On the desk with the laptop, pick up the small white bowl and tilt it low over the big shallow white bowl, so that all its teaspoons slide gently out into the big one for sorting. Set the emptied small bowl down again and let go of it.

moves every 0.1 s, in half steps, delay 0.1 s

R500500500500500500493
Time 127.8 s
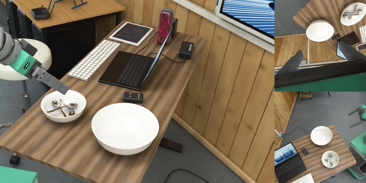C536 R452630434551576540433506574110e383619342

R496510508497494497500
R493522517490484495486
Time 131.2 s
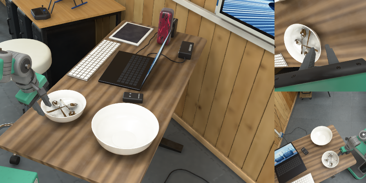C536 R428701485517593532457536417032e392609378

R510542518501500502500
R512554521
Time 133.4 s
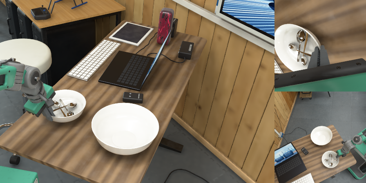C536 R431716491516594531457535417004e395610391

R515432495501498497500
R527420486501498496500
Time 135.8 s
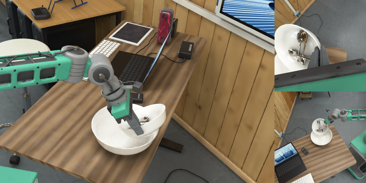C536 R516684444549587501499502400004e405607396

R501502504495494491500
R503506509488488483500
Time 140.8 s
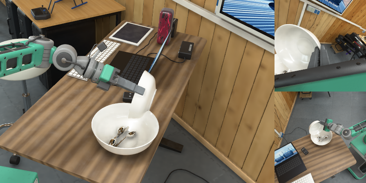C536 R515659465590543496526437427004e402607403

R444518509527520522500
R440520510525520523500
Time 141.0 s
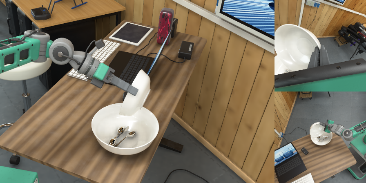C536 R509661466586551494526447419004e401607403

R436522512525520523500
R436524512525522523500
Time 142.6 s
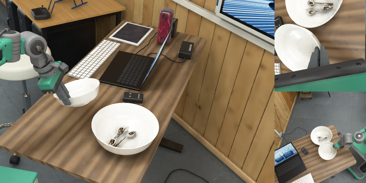C536 R449690483533593515479522405004e395608391

R430564529528518524500
R435568527528518524500
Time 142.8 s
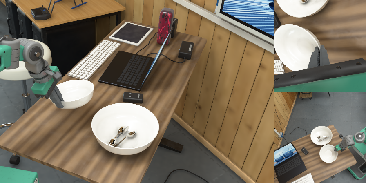C536 R441696486526594521470529409004e395609388

R449572522522514520500
R462570518516510516500
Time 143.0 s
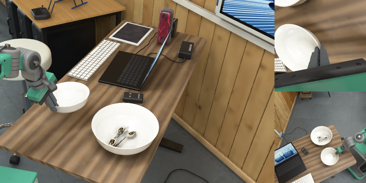C536 R435704489520594528462534414004e394610387

R478556510510506509500
R491538503
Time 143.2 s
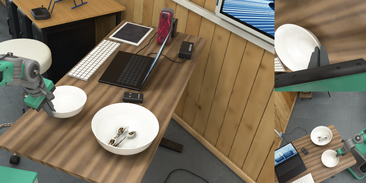C536 R432711491517594531457535417004e394611388

R496524501
R498514501
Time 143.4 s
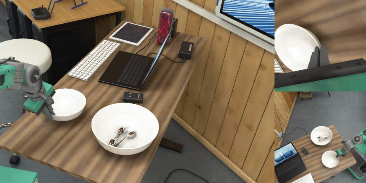C536 R431715491516594531457535417004e395612389

R500506500
hold
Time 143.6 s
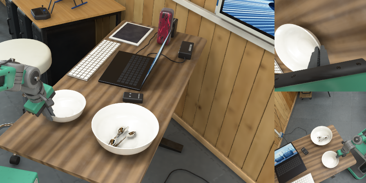C536 R431716491516593532457536417004e395612390

hold
R500502500500500500518
hold
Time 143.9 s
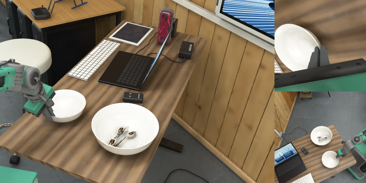C536 R431716491516593532457536417004e395612389

hold
hold
hold
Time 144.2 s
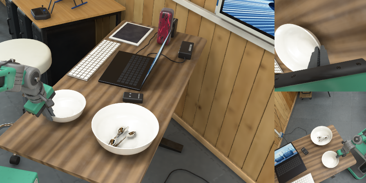C536 R431716491516593532457536417004e395612389

hold
hold
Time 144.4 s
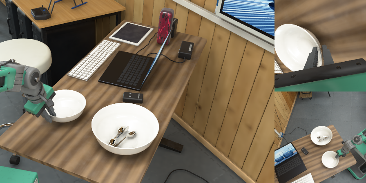C536 R431716491516593532457536417021e395612389

hold
R499496498500500500510
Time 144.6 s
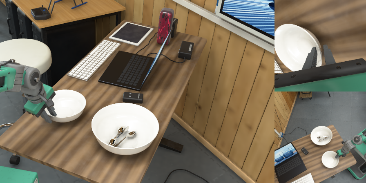C536 R431716491516593532457536417022e395612389

R497480492
R493460487500500500503
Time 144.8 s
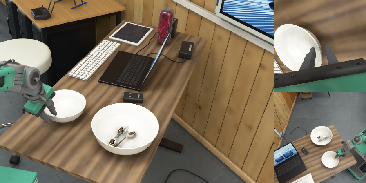C536 R431716491516593532457536417032e395612389

R492440484
R492426484498500501526
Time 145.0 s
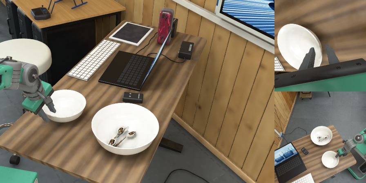C536 R430711489516593532457536417033e394611386

R493416486
R496414489500500500518
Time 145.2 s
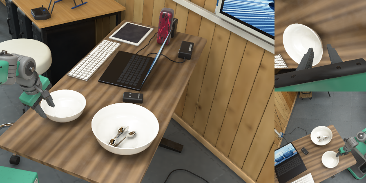C536 R429702488516593532457536417046e393611382

R497426492
R499442496
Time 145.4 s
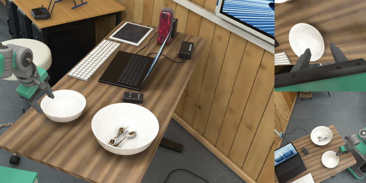C536 R429693486516593533457537417060e392610378

R500468500
R500488500
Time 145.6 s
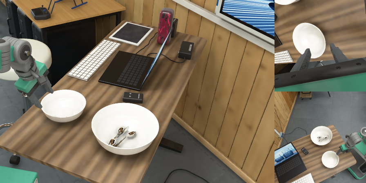C536 R428688486516593533457536417060e391610376

Re503518501
Re500516500
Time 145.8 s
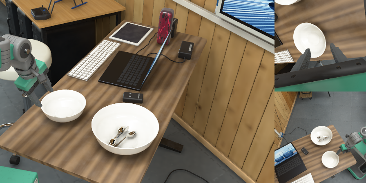C536 R428687486516593532457536417060e391610376

hold
hold
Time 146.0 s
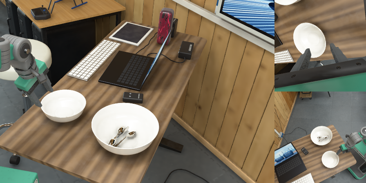C536 R428687486516593532457536417060e391611376

hold
hold
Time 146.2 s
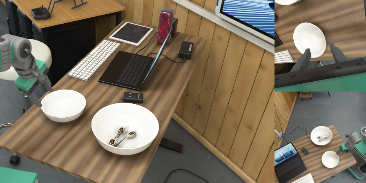C536 R428687486516593532457536417060e391612376

hold
hold
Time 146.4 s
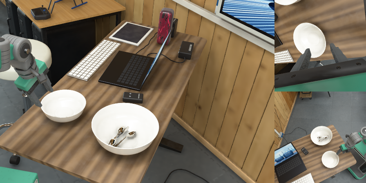C536 R428687486516593532457536417060e391612376

hold
hold
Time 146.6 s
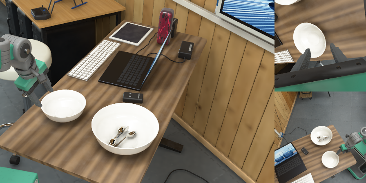C536 R428687486516593532457536417060e391612376

hold
hold
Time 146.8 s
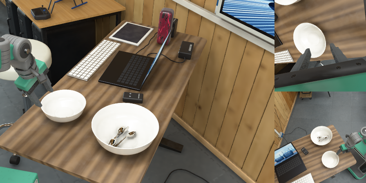C536 R428687486516593532457536417060e391612376

hold
hold
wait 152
done
